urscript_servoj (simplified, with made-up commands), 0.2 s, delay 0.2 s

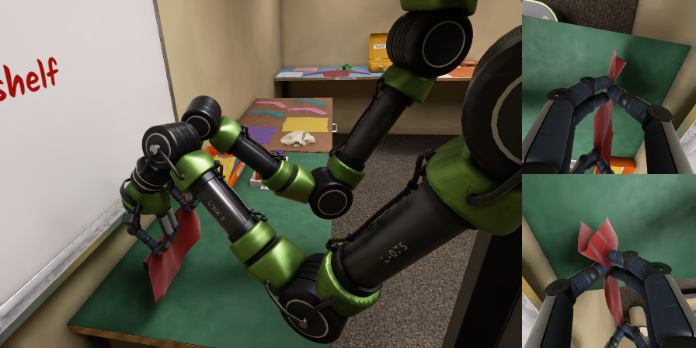R joints -18 24 110 -14 -94 -165, 598 -87 201, 2 0 -100, -100 7 -2, 0, tips 0 -7 143, 12 6 145, -12 8 145. L joints -20 24 109 -17 -94 -162, 595 68 200, 2 1 -100, 100 9 2, 0, tips 0 6 143, 12 -6 145, -12 -6 145. Torso joints 599. Base. Camera 250 513 614, 22 -86 -46, -97 -22 -6
right: servoj([-0.3065, 0.4215, 1.9148, -0.2441, -1.6452, -2.8740])
right: rq_move(255)
right: set_thumb([0.000, -0.007, 0.143])
right: set_index([0.012, 0.006, 0.145])
right: set_middle([-0.012, 0.008, 0.145])
left: servoj([-0.3528, 0.4254, 1.9015, -0.2893, -1.6480, -2.8279])
left: rq_move(255)
left: set_thumb([0.000, 0.006, 0.143])
left: set_index([0.012, -0.006, 0.145])
left: set_middle([-0.012, -0.006, 0.145])
set_torso([0.599])
set_base([0.000, 0.000, 0.0000])

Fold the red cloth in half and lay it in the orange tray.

right: servoj([-0.2707, 0.5620, 1.6931, -0.2211, -1.5537, -2.8807])
right: set_thumb([0.000, -0.005, 0.143])
right: set_index([0.012, 0.006, 0.144])
right: set_middle([-0.012, 0.007, 0.145])
left: servoj([-0.3129, 0.5612, 1.6883, -0.2763, -1.5522, -2.8259])
left: set_thumb([0.000, 0.005, 0.143])
left: set_index([0.012, -0.005, 0.145])
left: set_middle([-0.012, -0.005, 0.145])
set_base([0.000, 0.000, -0.0001])
